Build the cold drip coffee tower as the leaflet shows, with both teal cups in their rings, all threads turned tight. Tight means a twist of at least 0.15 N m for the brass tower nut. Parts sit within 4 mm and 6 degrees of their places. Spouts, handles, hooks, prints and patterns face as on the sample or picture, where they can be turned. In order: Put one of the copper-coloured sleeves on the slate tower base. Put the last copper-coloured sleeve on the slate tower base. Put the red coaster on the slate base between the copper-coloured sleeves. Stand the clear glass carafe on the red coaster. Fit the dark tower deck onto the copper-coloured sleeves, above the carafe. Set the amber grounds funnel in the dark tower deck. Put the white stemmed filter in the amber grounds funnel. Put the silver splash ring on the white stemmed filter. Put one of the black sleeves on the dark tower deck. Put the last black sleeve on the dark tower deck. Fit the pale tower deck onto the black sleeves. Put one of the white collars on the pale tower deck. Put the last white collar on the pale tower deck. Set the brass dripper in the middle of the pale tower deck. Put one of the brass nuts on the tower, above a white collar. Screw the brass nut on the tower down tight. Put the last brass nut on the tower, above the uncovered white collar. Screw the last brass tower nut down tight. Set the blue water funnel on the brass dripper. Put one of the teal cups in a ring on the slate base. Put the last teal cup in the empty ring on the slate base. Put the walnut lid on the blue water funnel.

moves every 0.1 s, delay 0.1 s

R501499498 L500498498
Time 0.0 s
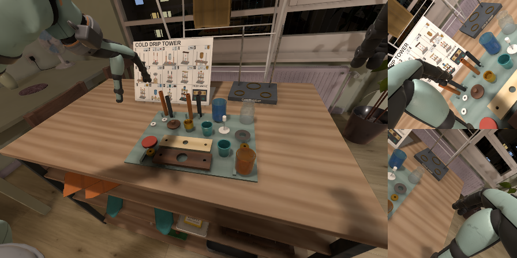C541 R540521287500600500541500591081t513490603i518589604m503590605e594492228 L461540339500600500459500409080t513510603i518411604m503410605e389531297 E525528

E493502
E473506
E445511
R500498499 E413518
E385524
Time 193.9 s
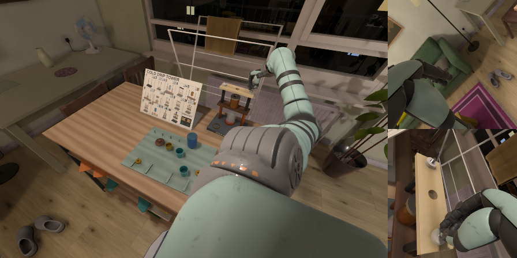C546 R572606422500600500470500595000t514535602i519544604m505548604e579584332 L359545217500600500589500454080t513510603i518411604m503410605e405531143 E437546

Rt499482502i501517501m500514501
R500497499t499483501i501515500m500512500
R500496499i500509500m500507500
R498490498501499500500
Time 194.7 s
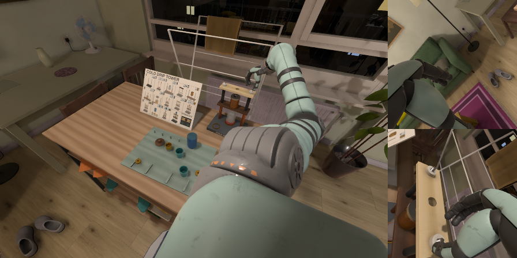C546 R568602421501600500466500594035t512516604i520563605m505563605e579583331 L359545217500600500589500454080t513510603i518411604m503410605e405531142 E437546

R452511480499486501500
R451514480499485501500
R450516480500485501500e491518496
R450518480500486501500e489519497
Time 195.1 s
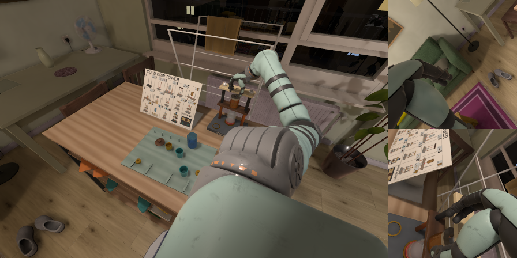C546 R548606413500600500448500585046t512510604i520568605m505569605e579588329 L359545217500600500589500454080t513510603i518411604m503410605e405531142 E437546

R451519480500486501500e489516499
R452519480500486501500e488516500
R452520480499486500500e486516501
R453521480499486500500e483516502
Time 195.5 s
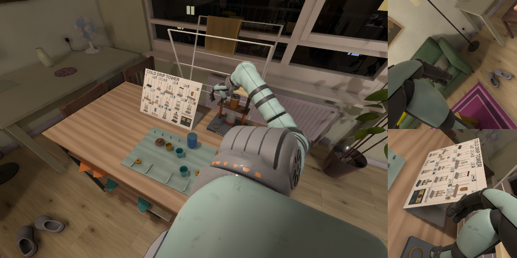C546 R527615405500600501431500573047t512510604i520569605m505569605e574596328 L359545217500600500589500454080t513510603i518411604m503410605e405531142 E437546

R453522481500486501500
R453523481500486501500
R454523481500486501500
R455524482500487501500
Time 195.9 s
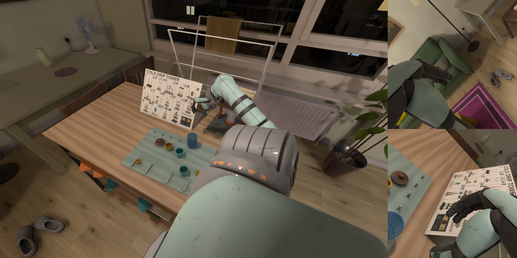C546 R506625397500600500418500557047t512510604i520569605m505569605e566603329 L359545217500600500589500454080t513510603i518411604m503410605e405531142 E437546

R456525482500487501500e474518501
R457527482500487501500e472518499
R459529482500488500500e472517499
R461531483500488500500e472515497
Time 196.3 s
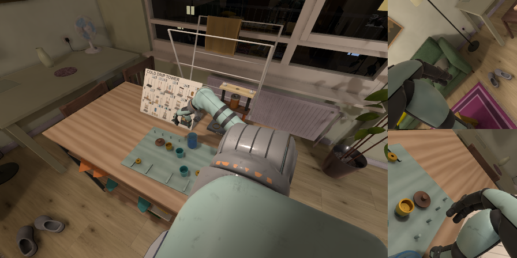C546 R486637389500600500408500539047t512510604i520569605m505569605e555610329 L359545217500600500589500454080t513510603i518411604m503410605e405531142 E437546

R465533485500489501500e473515496
R474529489500492501500e478512495
R485525493500495500500e484509494
R493516496e491505495
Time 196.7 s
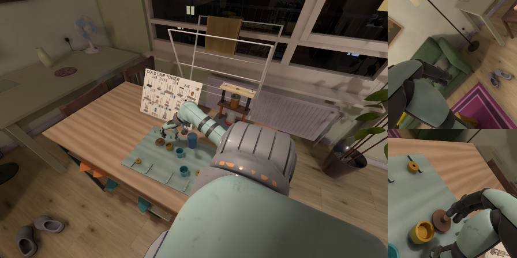C546 R471652383500600500403500524047t512510604i520569605m505569605e544616328 L359545217500600500589500454080t513510603i518411604m503410605e405531142 E437546

R498508498
hold
hold
hold
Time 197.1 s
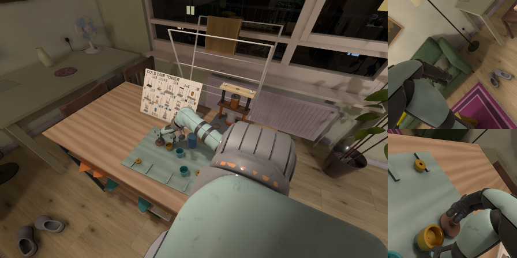C546 R469657382500600500402500522047t512510604i520569605m505569605e541618327 L359545217500600500589500454080t513510603i518411604m503410605e405531142 E437546

hold
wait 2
R502499500
hold
hold
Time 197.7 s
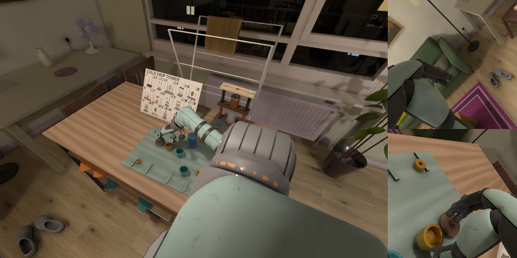C546 R469657382500600500402500522047t512510604i520569605m505569605e542618327 L359545217500600500589500454080t513510603i518411604m503410605e405531142 E437546

hold
R501504499
R500511498
R500515498
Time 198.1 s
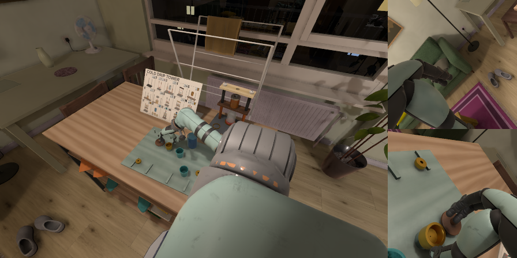C546 R469659382500600500402500522047t512510604i520569605m505569605e541618326 L359545217500600500589500454080t513510603i518411604m503410605e405531142 E437546

R501515499
R501510499
R501505499
R501501500
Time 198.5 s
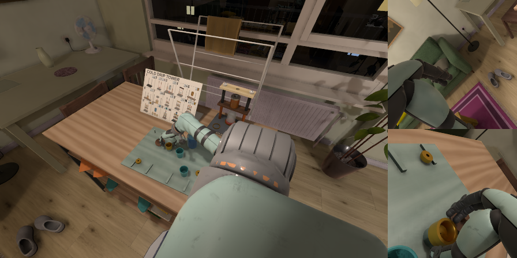C546 R469665382500600500402500522047t512510604i520569605m505569605e540619325 L359545217500600500589500454080t513510603i518411604m503410605e405531142 E437546

hold
hold
Rt500504500i500497500m500498500
Rt500506500i500495500m500495500
Ri500495500
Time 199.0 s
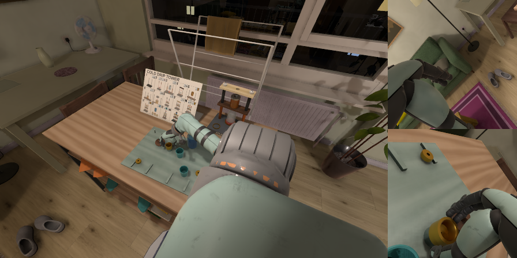C546 R469665382500600500402500522044t512511604i520567605m505568605e540619325 L359545217500600500589500454080t513510603i518411604m503410605e405531142 E437546

Rt500504500i500495500m500496500
Rt500504500i500495500m500496500
Ri500495500m500496500
Rt500503500i500495500m500496500
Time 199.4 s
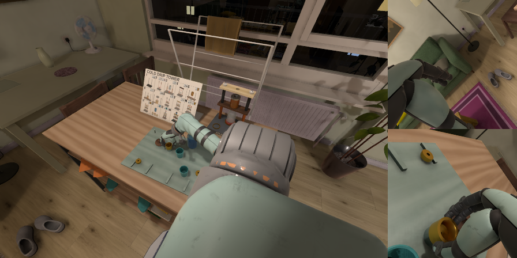C546 R469665382500600500402500522033t513517604i520561605m505563605e540619325 L359545217500600500589500454080t513510603i518411604m503410605e405531142 E437546

Rt500499500i500501500m500496500
Ri500499500m500501500
Rt501505499i499496499m500499499
Rt501509499i499494499m500497499
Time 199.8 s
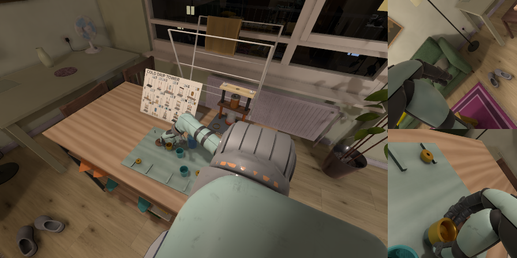C546 R469665382500600500402500522033t512516604i520560606m505561605e540619325 L359545217500600500589500454080t513510603i518411604m503410605e405531142 E437546

Rt501507499i499496499m500497499
Ri500495499
Rt500506499
hold
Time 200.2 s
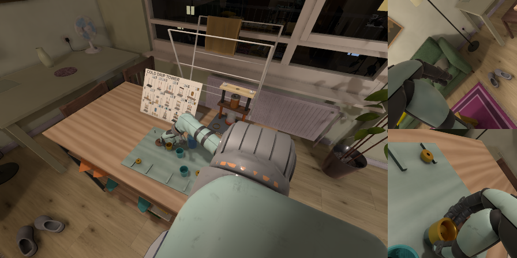C546 R469665382500600500402500522030t513517604i520560605m505560605e540619325 L359545217500600500589500454080t513510603i518411604m503410605e405531142 E437546

hold
R501489499
R501477499t501507499
R504463502m500497500
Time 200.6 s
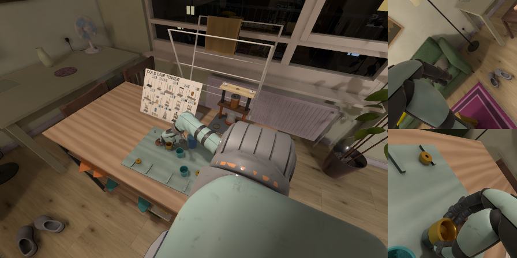C546 R469662382500600500402500522030t512517604i521559605m505560605e541619325 L359545217500600500589500454080t513510603i518411604m503410605e406531142 E437546

R509452504500501500500t501508499i499495499e512488513
R519450509500503500500t501509499m500496499e517486513
R528455515499505500500i499494499m500495499
R534459518499506500500
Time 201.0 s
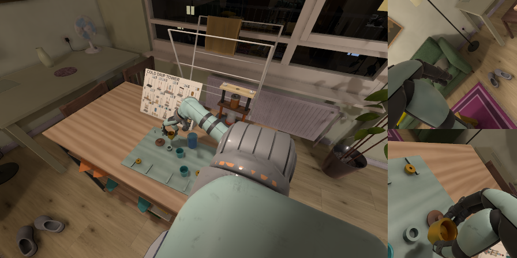C546 R475643385500600500403500525030t512518604i520559605m505560605e547614330 L359545217500600500589500454080t513510603i518411604m503410605e406531142 E437546

R537462520500506500500
R539464521500506500500
R539466521500506500500e520480507
R540467521500507500500e518481505
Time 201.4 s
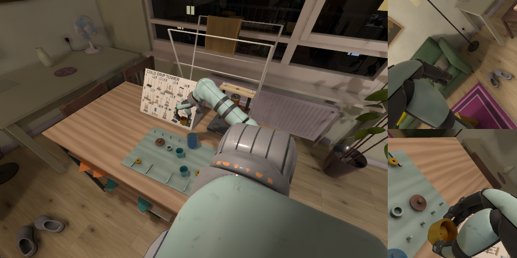C546 R491627394500600500406500534030t512517605i520559605m505560605e557604335 L359545217500600500589500454080t513510603i518411604m503410605e405531142 E437546

R541469521500507500500e517480505
R542470522500507500500
R542471523500507499500
R542472523500507499500
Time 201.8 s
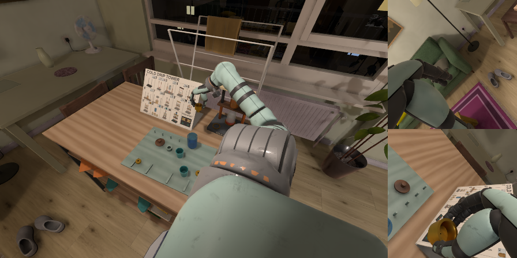C546 R509615404499600499410500544030t512517605i520559605m505560605e565596337 L359545217500600500589500454080t513510603i518411604m503410605e405531142 E437546

R543473522500508499500
R544475523500508500500
R544476523501507500500e504483507
R544478524501508499500e501483509
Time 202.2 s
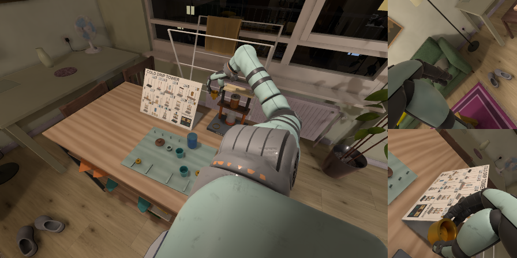C546 R528604415499600499416500554030t512517605i520559605m505560605e570586340 L359545217500600500589500454080t513510603i518411604m503410605e405531142 E437546

R545480525500508499500
R546484525500508499500
R545490523501508499500
R536500518501507498500
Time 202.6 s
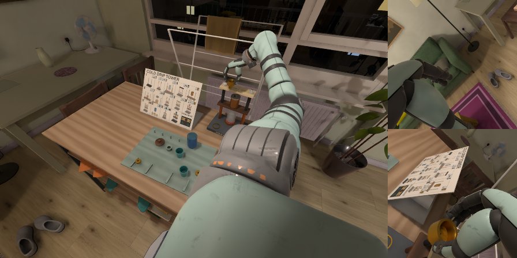C546 R548596426499600499422500563030t512517605i520559605m505560605e570577344 L359545217500600500589500454080t513510603i518411604m503410605e405531142 E437546

R525509513501505498500
R513509507
R505507501500501499500
R501503499
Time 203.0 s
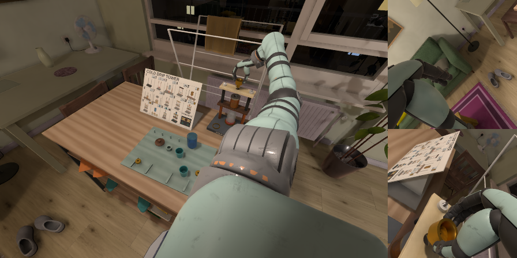C546 R557600431500600499426500567030t512517605i520559605m505560605e567573347 L359545217500600500589500454080t513510603i518411604m503410605e405531142 E437546

hold
hold
hold
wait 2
R499497498
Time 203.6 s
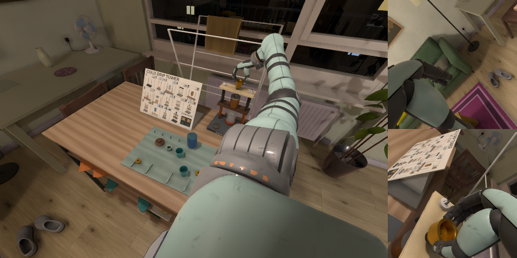C546 R558601431500600499426501568030t512517605i520559605m505560605e567573348 L359545217500600500589500454080t513510603i518411604m503410605e405531142 E437546

R499497497
hold
hold
hold
R500498499501500499500
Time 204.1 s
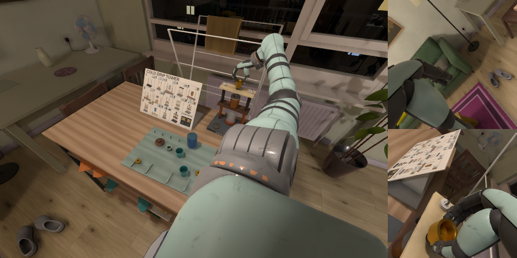C546 R557601430500600499426501568030t512517605i520559605m505560605e567573347 L359545217500600500589500454080t513510603i518411604m503410605e405531142 E437546

R499499499502500498500
R499500499502500498500
R500501499
R500502498
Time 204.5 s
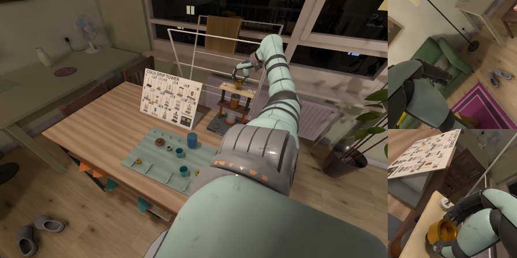C546 R557601431502600501426501568030t512517605i520559605m505560605e567574347 L359545217500600500589500454080t513510603i518411604m503410605e405531142 E437546

R500503498
R500503499
R500503499
R500503498t501510498
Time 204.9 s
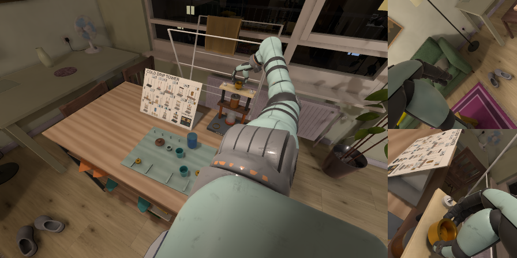C546 R557604431503600501426501568030t512517605i520559605m505560605e567575346 L359545217500600500589500454080t513510603i518411604m503410605e405531142 E437546

R500503498
R500502498
R500502498
hold
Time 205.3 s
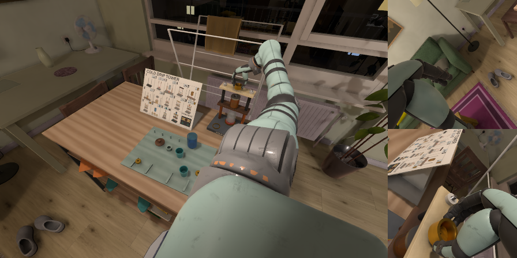C546 R557606431503600501426501568030t512517604i520559605m505560605e567577346 L359545217500600500589500454080t513510603i518411604m503410605e405531142 E437546

R500499499
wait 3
R500498499t500505499i500498499m500498499
Rt500499500i500499500m500499500
R500497499i500501500m500501500
R500496499t500499500i500502500m500502500
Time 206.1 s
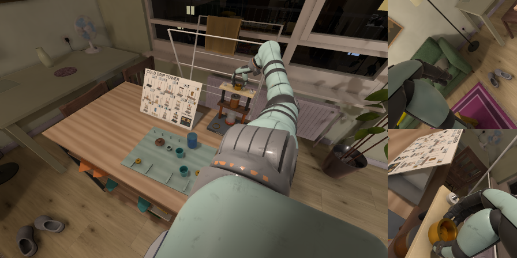C546 R557607431503600501426501568031t512516604i520559605m505560605e567577346 L359545217500600500589500454080t513510603i518411604m503410605e405531142 E437546

Rt500499500i500503500m500503500
R500495498t500498500i500503500m500503500
R500488498t500493500i500508500m500507500
R498481496500501500500t500495500
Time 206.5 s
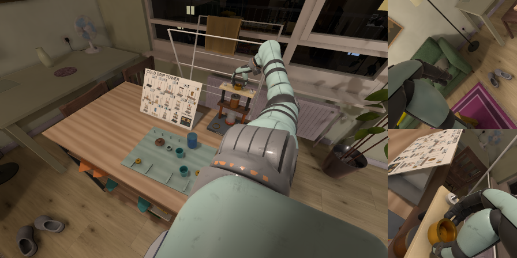C546 R557606431503600501426501568036t512515605i520562605m505563605e567577346 L359545217500600500589500454080t513510603i518411604m503410605e405531142 E437546

R493480488500505500500
R488485477500510500500t501503500i499499500m500499500
R482496466500514501500t501508500i499496500m500496500
R477508458500517501500t500503500i500498500m500498500e521528463
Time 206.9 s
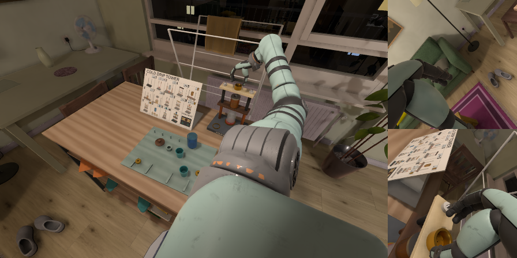C546 R554599426503600501432501573045t512511605i520568605m505568605e573578341 L359545217500600500589500454080t513510603i518411604m503410605e405531142 E437546

R475517456500518501500t500503500i500499500m500498500
R475521456500518502500t500499500i500499500
R475525457500518502500
R475526458499518501500e504523470
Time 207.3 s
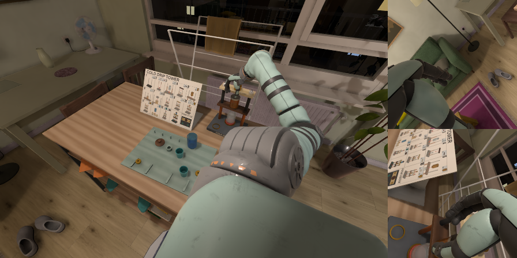C546 R544606408503600502454500589038t513515605i520566605m505565605e580589326 L359545217500600500589500454080t513510603i518411604m503410605e405531142 E437546

R476527459499517501500t500499500e499524473
R477529460499517501500e496523474
R477529460499517501500e492524475
R477529461500517501500e487526475
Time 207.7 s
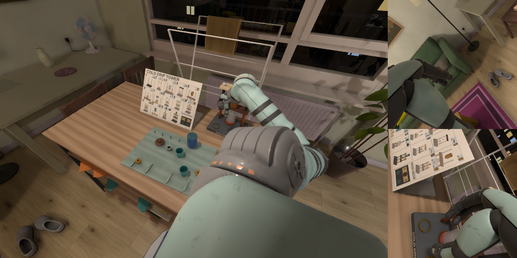C546 R533619391502600501479500598039t513514605i520565605m505565605e581599313 L359545217500600500589500454080t513510603i518411604m503410605e405531143 E437546

R477530461500517501500e482528474
R478529462499517501500
R478530462499516501500
R478532463499516501500
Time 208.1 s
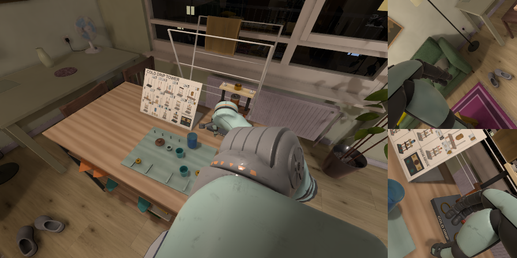C546 R523632374501600501505499600039t513514605i520565605m505565605e573612301 L359545217500600500589500454080t513510603i518411604m503410605e405531143 E437546

R479533464499516500500
R479533464499515500500e478514473
R479534465499515500500e490505485
R482534468499514500500e496502494
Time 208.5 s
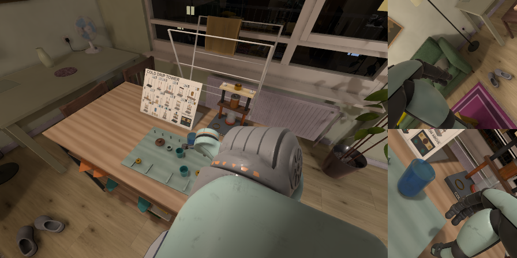C546 R514647357500600500529500596039t513514605i520565605m505565605e562621287 L359545217500600500589500454080t513510603i518411604m503410605e405531143 E437546

R486530475500511501500e497502498
R491524483500508501500e498502501
R496516491e500500504
R499508497499502500500e502498506
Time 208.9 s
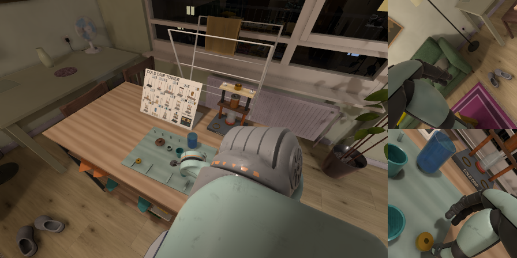C546 R507660346500600501545499589039t513514605i520565605m505565605e560622286 L359545217500600500589500454080t513510603i518411604m503410605e405531143 E437546

R500503499e501499504
hold
hold
hold
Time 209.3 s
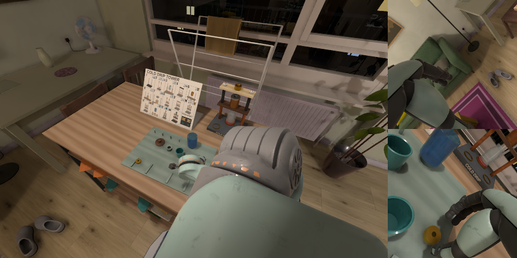C546 R506663345500600500547500588039t513514605i520565605m505565605e560621287 L359545217500600500589500454080t513510603i518411604m503410605e405531143 E437546

hold
hold
R501499502
hold
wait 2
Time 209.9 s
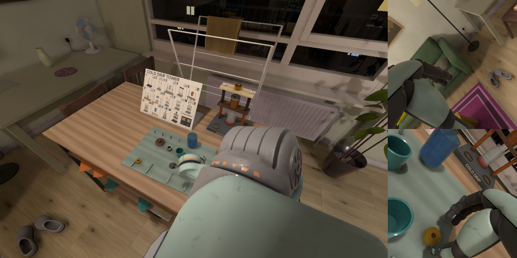C546 R506663345500600500547500588039t513514605i520565605m505565605e560621287 L359545217500600500589500454080t513510603i518411604m503410605e405531143 E437546

R500505501
R500512501500499501500
R500515500
R501515500
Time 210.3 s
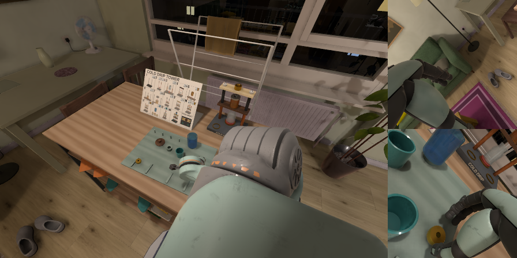C546 R506667346500600500546500589039t513514605i520565605m505565605e561621288 L359545217500600500589500454080t513510603i518411604m503410605e405531143 E437546

R501511500
R500505500
R500501500
hold
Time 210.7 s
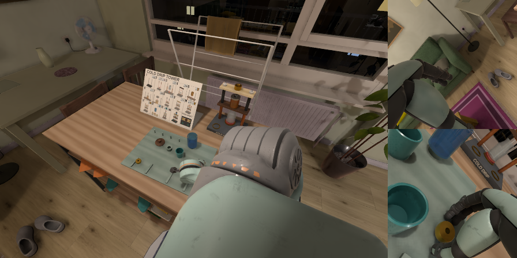C546 R506671346500600500546500589039t513514605i520565605m505565605e561621289 L359545217500600500589500454080t513510603i518411604m503410605e405531143 E437546

Rt500503500i500497500m500497500
Rt500505500i500495500m500495500
Rt500505500i500495500m500495500
Rt500505500i500495500m500495500
Rt500505500i500495500m500495500
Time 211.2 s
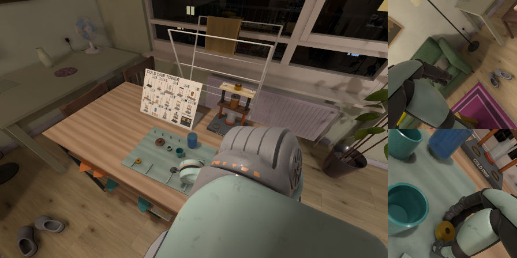C546 R506671346500600500546500589031t513517605i520561605m505560605e562621289 L359545217500600500589500454080t513510603i518411604m503410605e405531143 E437546

Rt500505500i500495500m500495500
Rt500502500i500494500m500499500
Rt500502499i500499499m500499499
Rt500507498i500498499m500497499
